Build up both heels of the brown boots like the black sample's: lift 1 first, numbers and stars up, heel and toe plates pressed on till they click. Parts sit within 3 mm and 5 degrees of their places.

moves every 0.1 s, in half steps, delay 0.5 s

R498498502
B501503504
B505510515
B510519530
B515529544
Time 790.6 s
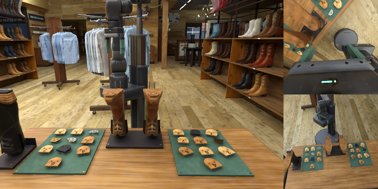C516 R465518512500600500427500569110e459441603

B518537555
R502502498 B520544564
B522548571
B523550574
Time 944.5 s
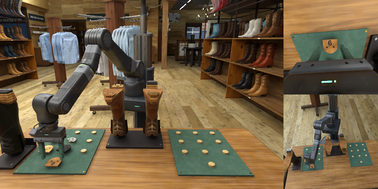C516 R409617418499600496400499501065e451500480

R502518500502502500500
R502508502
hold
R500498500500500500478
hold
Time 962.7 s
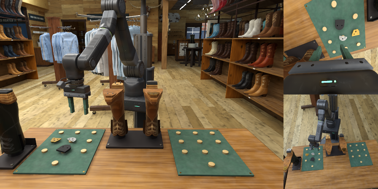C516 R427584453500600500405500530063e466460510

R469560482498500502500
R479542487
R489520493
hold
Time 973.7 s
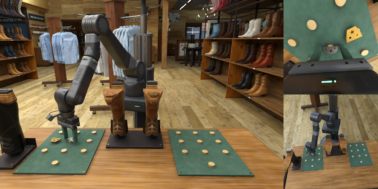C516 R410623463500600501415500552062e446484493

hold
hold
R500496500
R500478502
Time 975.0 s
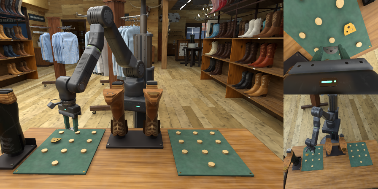C516 R414606465500600499414500551051e451473501

R553410518500474500500
R555410518500474500500
R555410518502476500500
R557412518502476500500
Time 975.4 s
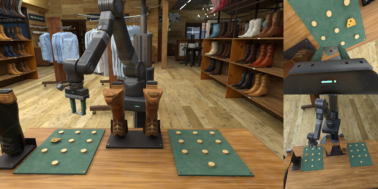C516 R424586468499600500408500540051e462459514

R562416520500478498500
R568420521500480498500
R580436520500484500500
R588456520500488500500
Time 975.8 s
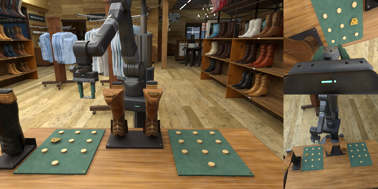C516 R436566472500600499402500522051e473449529

R588482518502492498500
R579500514
R561510512
R543510507
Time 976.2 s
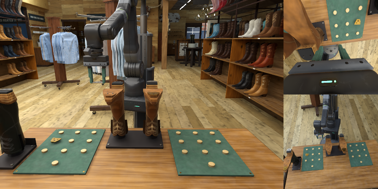C516 R450549476500600500400500507051e482442546

R522506504
hold
hold
hold
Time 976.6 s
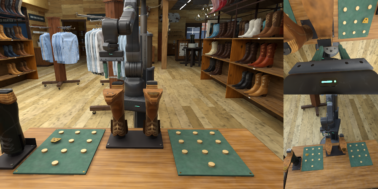C516 R467546479500600500400500502051e487441556

R498510500
R500518500
R500520500
R500514500
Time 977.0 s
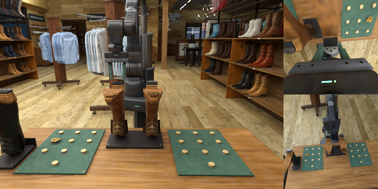C516 R471547480500600500400500502051e488440557

R500508502
hold
hold
R500502500500500500510
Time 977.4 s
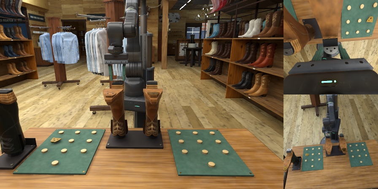C516 R471549480500600501400500502051e488441556

hold
hold
hold
R498494502
R498482502
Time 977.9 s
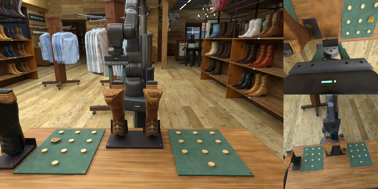C516 R471550480500600500400500502051e488441555

R500480502500500500460
R500490502500500500460
R500498500500500500460
R500500500500500500460
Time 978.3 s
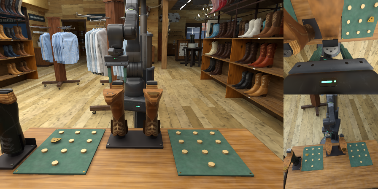C516 R471551479501600500400500502061e488441554

R500498500500500500473
hold
hold
R500500502
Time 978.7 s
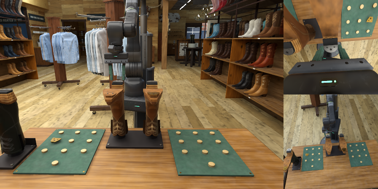C516 R471548480500600500400500502038e488440556

hold
hold
R500502504
R501508510
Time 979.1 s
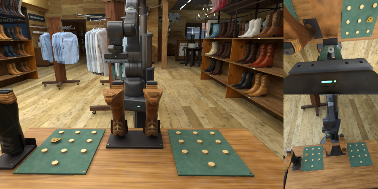C516 R471548480500600500400500502011e488440556

R499516510
R498520506
R500522502
R500530502
R500532502
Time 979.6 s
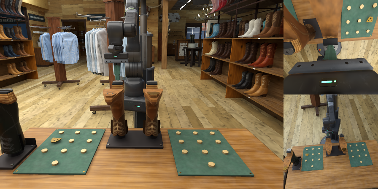C516 R471548480500600500400500502000e488440556

hold
hold
R500508502
R494484502502500500540
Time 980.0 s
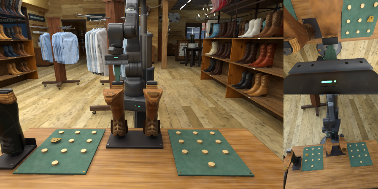C516 R471550481500600500400500502000e488440556

R470466500500500500540
R441458494500502500540
R415484490500504500540
R403512487500504502540
R403538487500504502535
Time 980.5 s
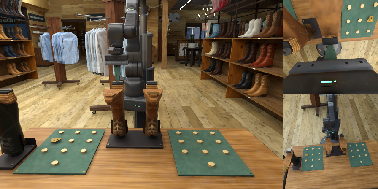C516 R471550481500600500400500502000e488440556

R411556486498504502500
R419570486498506502500
R425576487500506502500
R429580489500506502500
